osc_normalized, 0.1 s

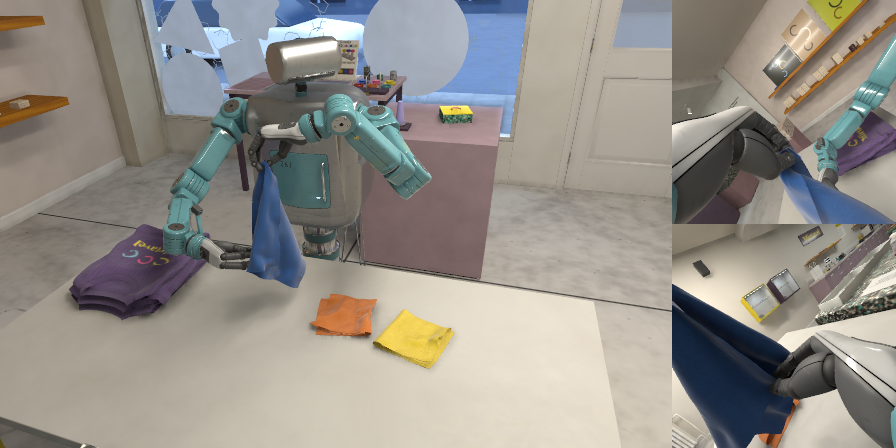R 571 58 983, -50 85 -17, 86 51 0, 0, tips 15 39 126, 22 51 126, 4 49 126. L 527 87 1205, 12 -46 -88, -22 85 -47, 0, tips 15 -46 121, 20 -58 125, 3 -52 123. Base. Camera 1458 607 1618, -82 -31 -48, -33 94 -4

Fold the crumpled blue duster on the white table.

[0.000, 0.000, 0.000, 0.000, 0.000, 0.000, 1.00, 0.013, 0.077, -0.050, -0.006, -0.050, -0.031, -0.001, -0.027, -0.012, 0.000, 0.000, 0.000, 0.000, 0.000, 0.000, 1.00, 0.000, 0.000, 0.000, 0.000, 0.000, 0.000, 0.000, 0.000, 0.000, 0.000, 0.000, 0.000]
